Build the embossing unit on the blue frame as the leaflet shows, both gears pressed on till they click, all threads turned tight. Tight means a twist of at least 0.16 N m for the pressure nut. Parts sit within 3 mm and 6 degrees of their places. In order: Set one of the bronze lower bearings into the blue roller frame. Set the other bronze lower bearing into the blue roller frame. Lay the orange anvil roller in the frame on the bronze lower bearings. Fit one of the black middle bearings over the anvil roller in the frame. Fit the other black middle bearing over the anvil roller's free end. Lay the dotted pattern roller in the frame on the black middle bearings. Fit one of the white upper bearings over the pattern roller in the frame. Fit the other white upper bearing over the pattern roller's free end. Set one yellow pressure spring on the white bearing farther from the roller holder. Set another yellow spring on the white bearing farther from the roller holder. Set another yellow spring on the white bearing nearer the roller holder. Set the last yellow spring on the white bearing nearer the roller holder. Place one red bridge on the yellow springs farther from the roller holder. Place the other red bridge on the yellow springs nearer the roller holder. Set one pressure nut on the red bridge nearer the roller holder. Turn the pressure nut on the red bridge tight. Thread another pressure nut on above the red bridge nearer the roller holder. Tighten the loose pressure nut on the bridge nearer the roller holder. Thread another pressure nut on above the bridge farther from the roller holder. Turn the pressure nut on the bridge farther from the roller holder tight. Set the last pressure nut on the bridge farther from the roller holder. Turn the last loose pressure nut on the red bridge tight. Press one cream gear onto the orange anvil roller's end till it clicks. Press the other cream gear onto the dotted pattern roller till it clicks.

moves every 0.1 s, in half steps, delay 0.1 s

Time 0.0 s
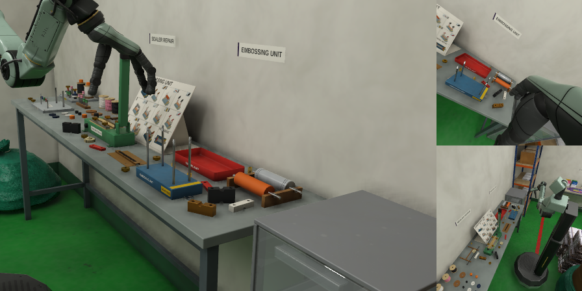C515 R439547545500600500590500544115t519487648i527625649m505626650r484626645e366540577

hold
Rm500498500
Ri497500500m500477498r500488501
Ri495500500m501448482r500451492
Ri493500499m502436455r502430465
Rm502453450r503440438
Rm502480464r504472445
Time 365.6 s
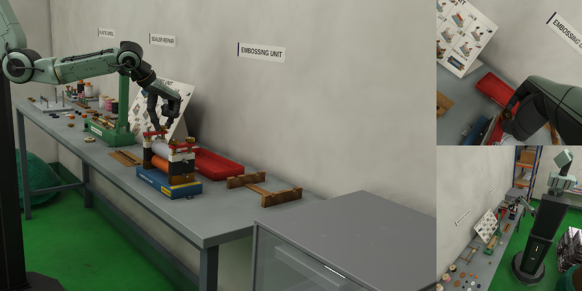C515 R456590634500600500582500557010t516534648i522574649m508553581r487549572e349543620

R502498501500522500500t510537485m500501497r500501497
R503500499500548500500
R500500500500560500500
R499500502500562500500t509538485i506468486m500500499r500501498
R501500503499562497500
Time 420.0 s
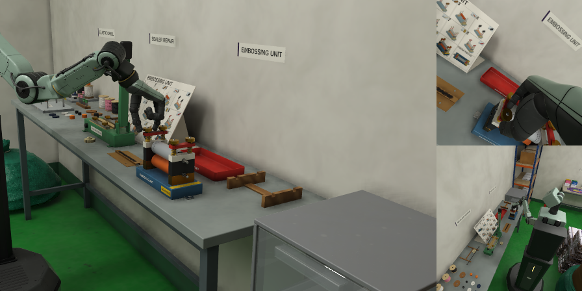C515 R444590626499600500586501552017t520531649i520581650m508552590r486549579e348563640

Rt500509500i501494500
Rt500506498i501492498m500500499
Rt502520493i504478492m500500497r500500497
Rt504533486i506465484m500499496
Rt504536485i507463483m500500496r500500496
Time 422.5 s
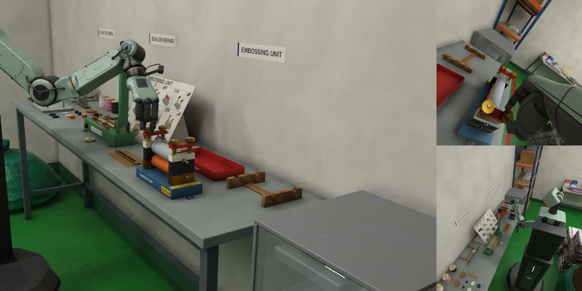C515 R445590625500600500538500408009t506536647i522574649m508554575r486552567e351569663

Rt503499500i500502500
Rt502499500i500501500
Rt502498500i500501500
Rt503494500i499505500m500499502r500499502
Rt507492501i498509500m500499507r500497507
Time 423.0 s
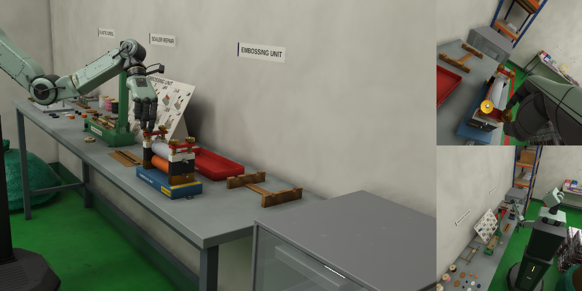C515 R444590626500600500537500407014t511532647i522578650m508554575r486552567e351568663

Rt507494501m500500508r500497508
Rt505498501i499503500m500500507r500498508
Rm499500507r500499506
Rt502501500m499498505
R498498499m500499504r500500502
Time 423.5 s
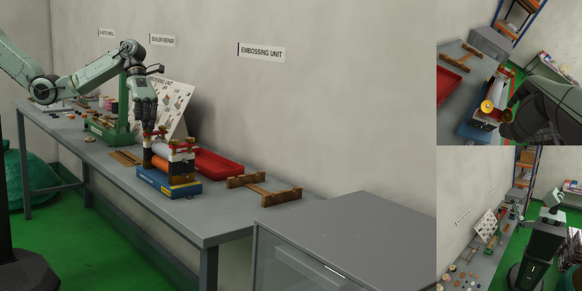C515 R444590626500600500537500407024t518526648i520585650m508553586r486548578e351568663

Rm500500502r500500501
hold
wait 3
R499498502
hold
hold
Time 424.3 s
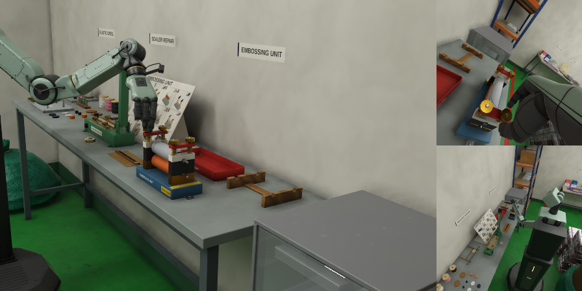C515 R444589626500600500537500407023t519527648i520585650m508552589r486548579e351568663

R497476507498496499500
R493454521499492497500t500498500i500502500
R483454543501484494500
R473466565499474493500
R463490578499468497500
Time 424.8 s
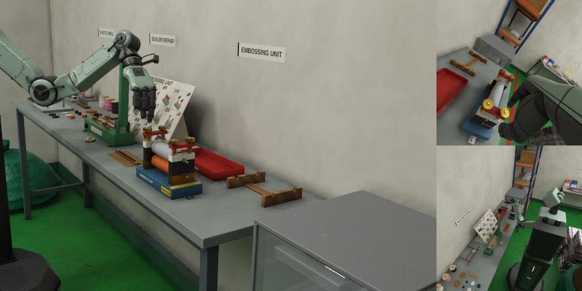C515 R442581633504600499546498411025t519525648i520587650m508552589r486548579e350570665

R455512585500466500500
R446526586499464502500
R439530587498462505500
R432530584498462505500
R432528579499462506500
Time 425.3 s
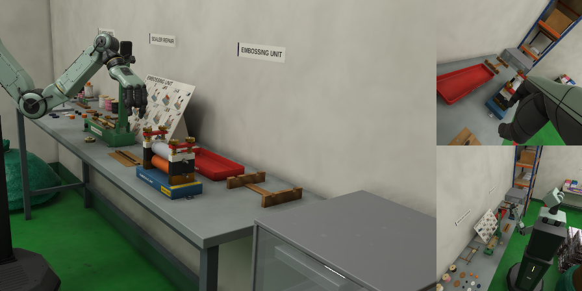C515 R428585656504600498573496432026t519525648i520587650m508552589r486548579e336583674

R433524575497462507500
R436522574497462507500
R441520574498464505500
R443518573497464507500
R442516571497462507500
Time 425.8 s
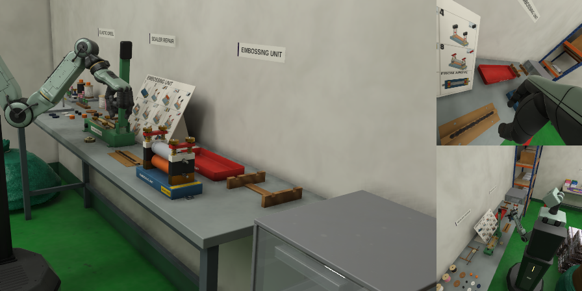C515 R410591677501600495592497462026t519525648i520587650m508552589r486548579e320593679

R441516568496462505500
R440514565496462505500
R441510563496462505500
R446508561496462505500
R451508561496462505500
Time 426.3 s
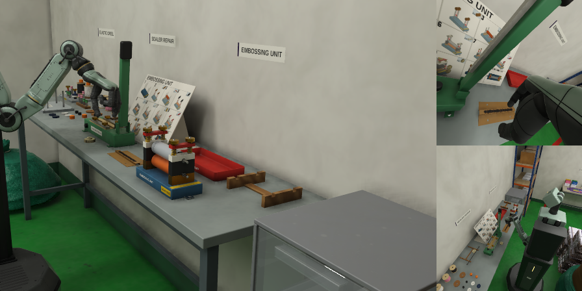C515 R394594694500599489600500497026t519525648i520587650m508552589r486548579e307598682

R454506558495464502500
R457502557495464502500
R457502557495462502500
R458502556495462502500
R465502554496462500500
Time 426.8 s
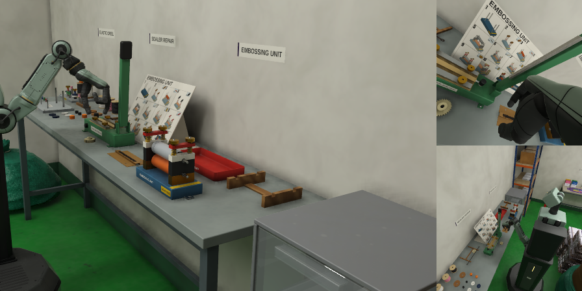C515 R381595710504599483595502532026t519525648i520587650m508552589r486548579e299600684

R476502555496462500500
R491502559496464500500
R506504564496464498500
R515504566496462498500
R516502568496462498500
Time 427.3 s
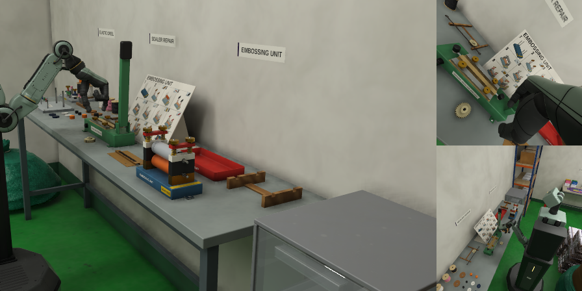C515 R378595727511597481577504563026t519525648i520587650m508552589r486548579e299600687

R517504571497464497500
R516506573497464497500
R518510574496464498500
R521512575496462498500
R524516579496462498500
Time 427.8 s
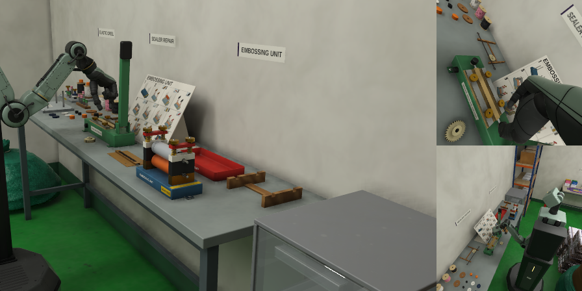C515 R383597747520596481551506586026t519525648i520587650m508552589r486548579e306597694

R522518582496462500500
R518518582497464501500
R515516583498464499500
R511516584500462500500
R507514587500462500500
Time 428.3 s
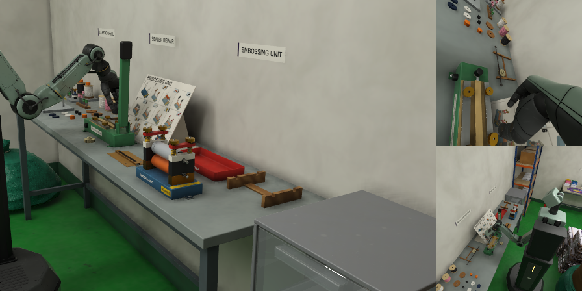C515 R388602770526595485517511598026t519525648i520587650m508552589r486548579e315591704

R505512588503462499500
R500512588503462499500
R498514589503464499500
R497516591505464498500
R501524590508466497500
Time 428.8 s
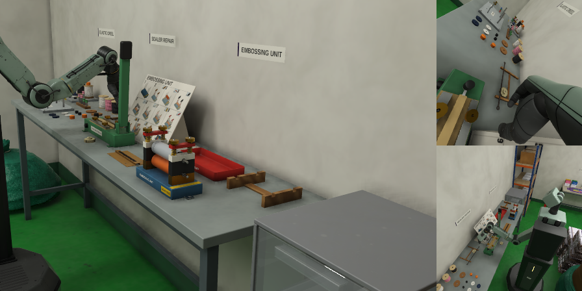C515 R388606795530595496481510598026t519525648i520587650m508552589r486548579e322582715

R507534588509468495500
R510538575509474495500
R507534558508480497500
R504518530
R503504508503498497500
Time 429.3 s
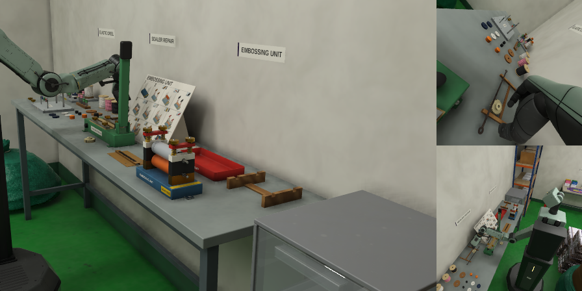C515 R390614816532594509458506591026t519525648i520587650m508552589r486548579e328572726

hold
hold
hold
R500502500
R500502500
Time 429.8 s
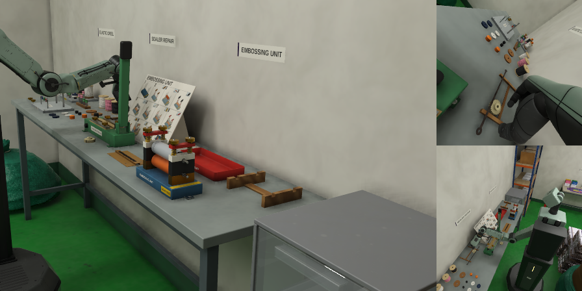C515 R390614816533594510458505591026t519525648i520587650m508552589r486548579e328572726

R500502500
hold
hold
R502518501
R502534501
R500540500502498501500
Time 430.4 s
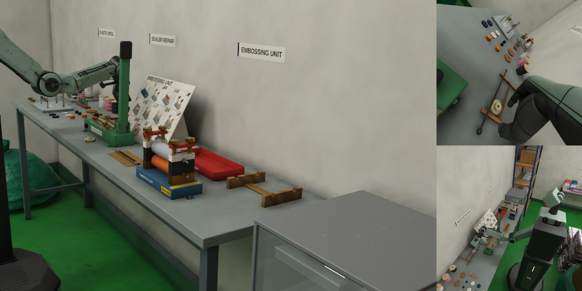C515 R390616816533594510458505591026t519525648i520587650m508552589r486548579e328572726

R500536500
R501530498
R501520498
R500510500
R499502502
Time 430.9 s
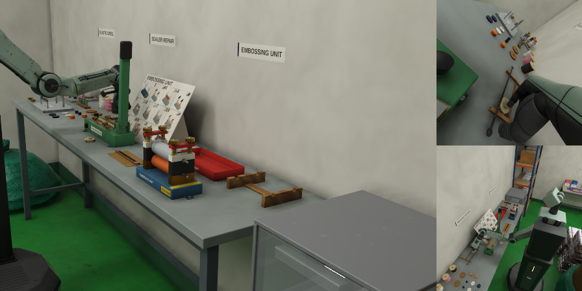C515 R391625816532594511457505590026t519525648i520587650m508552589r486548579e328573725

R496502509i499501500
R491502520
R487502525
R487500525
R488500523
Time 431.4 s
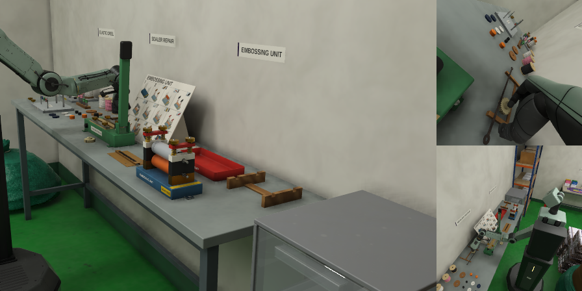C515 R389626820533594511457504590025t519525648i519586649m508552589r486548579e327572727

R489500519
R494500513i500502501
R498500505
hold
hold
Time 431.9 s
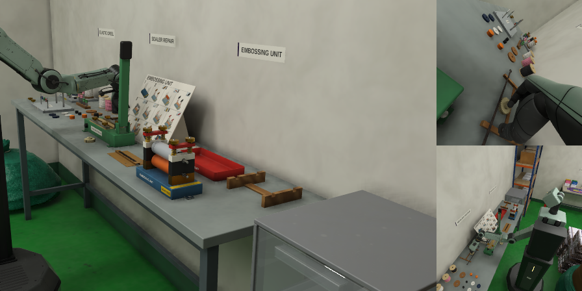C515 R387626824533594511457505590025t519525648i520587650m508552589r486548579e327570730

Ri499502500
hold
R500494500
R499480502
R493472506502494501500t500497501i500503500
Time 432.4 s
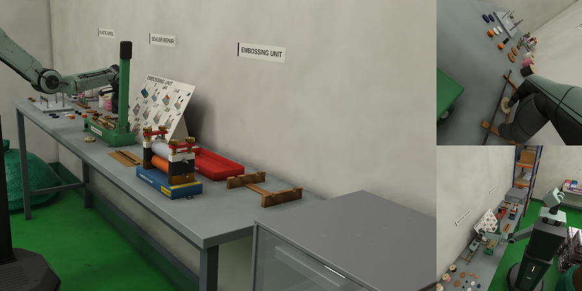C515 R387625824533594511457504590026t519525648i519588650m508552589r486548579e327570730

R484476512506486501500t500493501i500505500
R477486516509480500500i500505500
R475494517509478500500t500496500
R481498513508484501500
hold
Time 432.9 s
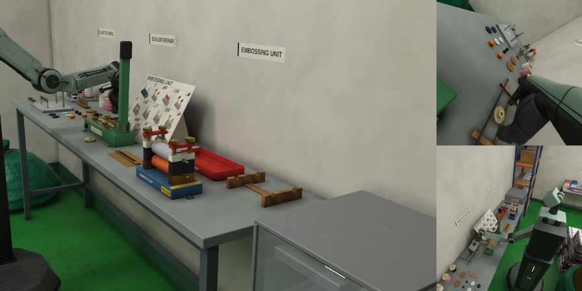C515 R382620828531593520445500584035t519519649i519594650m508552589r486548579e327569730

R498500499502498501500
hold
hold
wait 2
R500498500
hold
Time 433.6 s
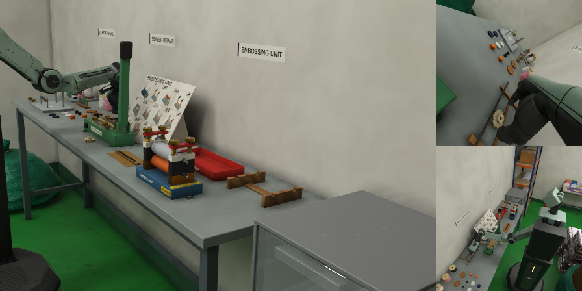C515 R381620828529593523443497582036t519518649i519594650m508552589r486548579e327569730

hold
hold
R503514503
R506528507
R509534509
R511534509
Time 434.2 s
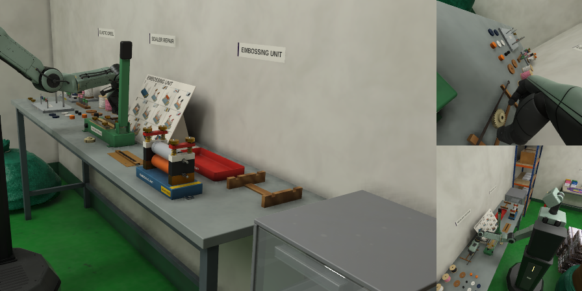C515 R381623829529593523443497582036t519518649i519594650m508552589r486548579e328568731

R509530509
R506524505
R504512502
hold
hold
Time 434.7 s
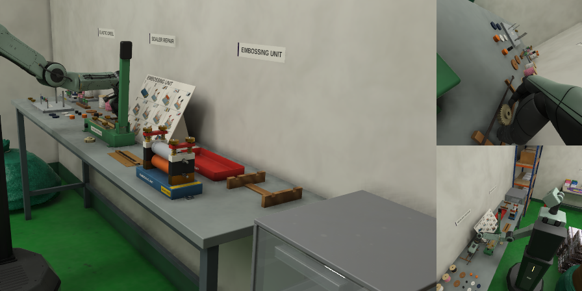C515 R384630831529593523443498582036t519518649i519594650m508552589r486548579e330564733

R500500500t501505500i500496500
Rt501506500i500494500
Rt501506500i500494500
Rt501505500i500494500
Rt501505500i501494500
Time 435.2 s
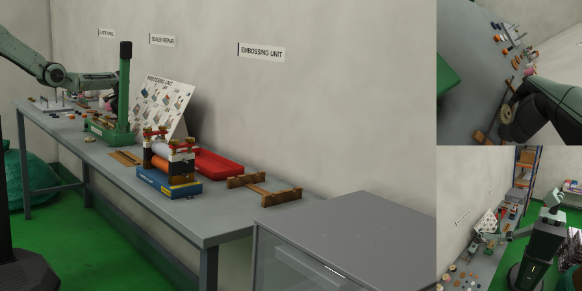C515 R384630831529593523443498582028t519523649i519589650m508552589r486548579e330564733

Rt501505500i501493500
Rt501505500i501493500
Rt501503499i500496499
Rt501510498i501491498m500500498r500500498
Rt502517496i502485496m500500496r500500496
Rt502520496i502483496
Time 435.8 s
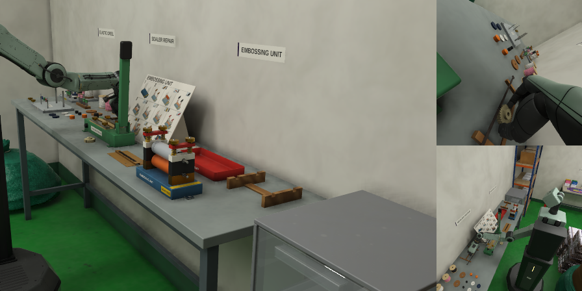C515 R384630831529593523443498582023t519526649i520583650m508552588r486548578e330564733

Rt502520496i502482496m500500496r500500496
Ri502482495m500500496r500500497
Rm500500496r500501497
Rm500500496r500501497
R500498500
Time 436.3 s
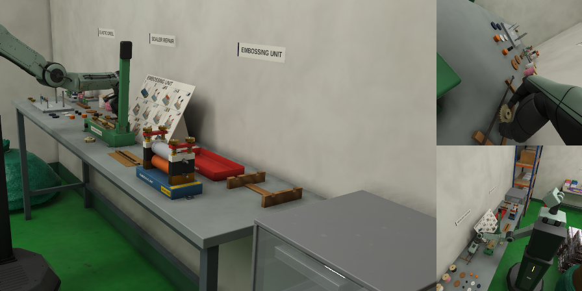C515 R384630831529593523443498582021t519527649i520582650m508552582r486549573e330564733

R502494501t502519496m500500496r500501497
R504488502
R505472502
R507454503m500501498r500501498
R511440494500508500500
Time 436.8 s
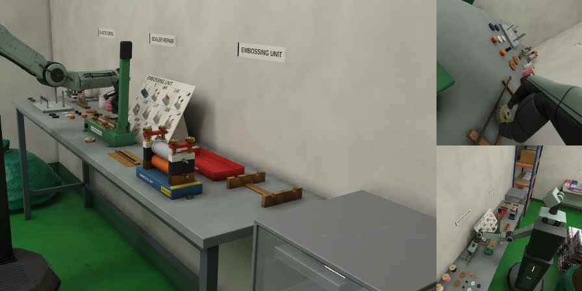C515 R385625832529593524443497582021t519527649i520582650m508552577r486550569e331563734

R515430481500514500500
R518434464501520498500
R519442454503526499500
R515450447504528500500
R512448444504530500500
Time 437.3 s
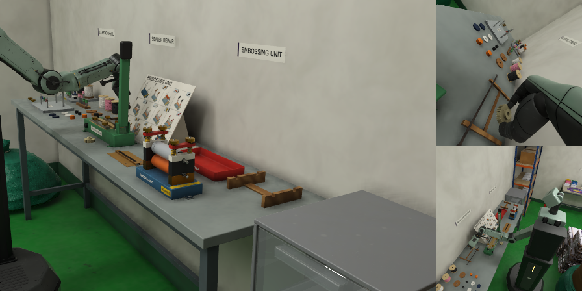C515 R389608823534592520458496591022t519527649i520582650m508553576r486551568e328570728

R506446437506532501500
R500444430508532501500
R496442426508534501500
R490440423508534501500
R485442421511534500500
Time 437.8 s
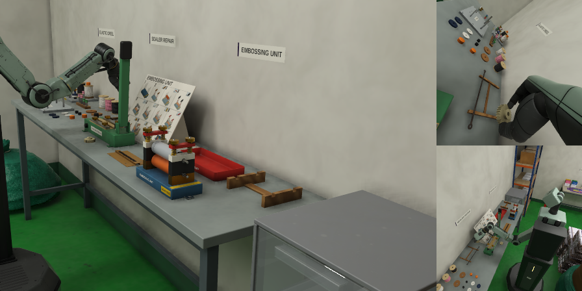C515 R390592804539591516487488599022t519527649i520582650m508553576r486551568e321582716

R479448420512534503500
R471454422513534506500
R464480429509532510500
R454510436504528515500
R446538445499526522500
